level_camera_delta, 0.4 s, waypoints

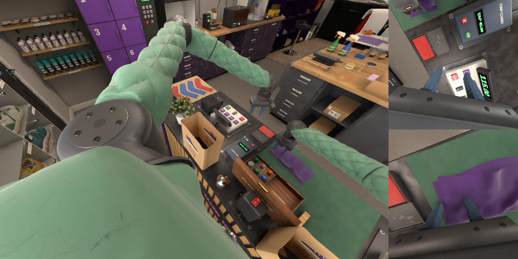R 540 791 480, 1 100 -2, 48 -3 -88, 49. L 380 624 644, 0 100 0, -100 0 0, 51. Base. Head 55 50. Camera 1696, -1 77 64, 100 1 0

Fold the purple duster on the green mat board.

R500504500501500501500 L499500500500500500500 B500501500
